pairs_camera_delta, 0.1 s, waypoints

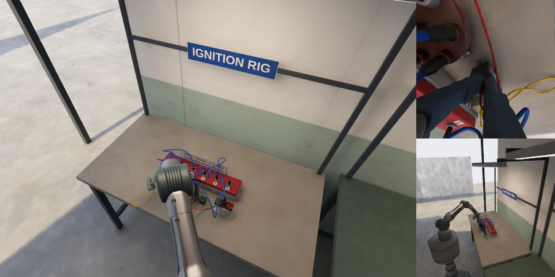R -220 273 1288, -17 47 87, -94 20 -29, 8. Base. Camera 1179, 2 -70 -71

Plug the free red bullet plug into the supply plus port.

position x=+0 y=+1 z=+1 rotation rx=+0.0 ry=-0.1 rz=+0.1 grip=-8 | base forward=+0 left=-1 turn_left=+0.0
